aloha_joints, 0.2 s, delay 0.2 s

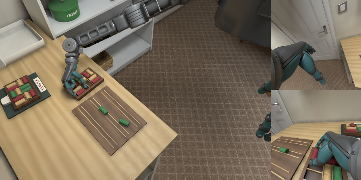R joints 10 50 7 45 106 -65 -34, 486 -609 35, 14 66 -74, 98 -19 2, 35, tips 15 11 125, 15 78 126, 6 44 64, -10 42 56. L joints 99 33 -71 114 67 -103 88, 493 54 454, 5 -11 -99, -98 -19 -3, 96, tips 15 12 123, 21 -106 124, 4 -106 125, -13 -107 122. Torso joints 506. Base. Camera 808 -76 817, -49 -30 -82, -52 85 -1
[1.729, 0.569, -1.243, 1.994, 1.170, -1.791, 1.530, 1.00, 0.015, 0.012, 0.123, 0.021, -0.106, 0.124, 0.004, -0.106, 0.125, -0.013, -0.107, 0.122, 0.180, 0.880, 0.129, 0.781, 1.855, -1.128, -0.602, 0.36, 0.015, 0.011, 0.125, 0.015, 0.078, 0.126, 0.006, 0.044, 0.064, -0.010, 0.042, 0.056, 0.506, 0.000, 0.000, 0.000]

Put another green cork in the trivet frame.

[1.729, 0.569, -1.243, 1.994, 1.170, -1.791, 1.530, 1.00, 0.015, 0.012, 0.123, 0.021, -0.106, 0.124, 0.004, -0.106, 0.125, -0.013, -0.107, 0.122, 0.160, 0.890, 0.139, 0.813, 1.858, -1.126, -0.578, 0.47, 0.015, 0.006, 0.125, 0.015, 0.088, 0.126, 0.006, 0.044, 0.074, -0.010, 0.040, 0.065, 0.506, 0.000, 0.000, 0.000]
